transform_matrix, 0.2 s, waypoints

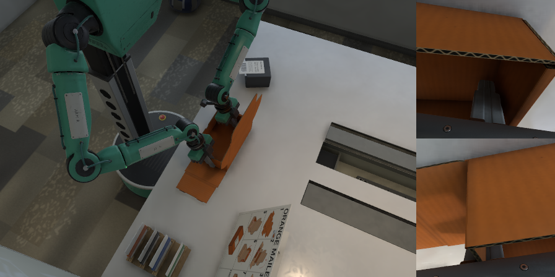R 540 -202 18, 49 0 -87, -1 100 0, 2. L 537 1 31, 34 12 -93, 0 99 13, 0. Base. Camera 843 -704 1218, -27 43 -86, 87 49 -3
right matrix: -0.873 -0.009 0.488 0.540 -0.008 1.000 0.005 -0.202 -0.489 0.000 -0.873 0.018; gripper: 0.002
left matrix: -0.941 0.005 0.339 0.537 0.050 0.991 0.124 0.001 -0.335 0.134 -0.933 0.031; gripper: 0.000
base: 0.000 0.000 0.000

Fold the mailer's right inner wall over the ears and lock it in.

right matrix: -0.876 -0.015 0.482 0.540 -0.012 1.000 0.010 -0.203 -0.482 0.003 -0.876 0.004; gripper: 0.000
left matrix: -0.973 0.005 0.231 0.536 0.026 0.996 0.090 -0.001 -0.230 0.094 -0.969 0.023
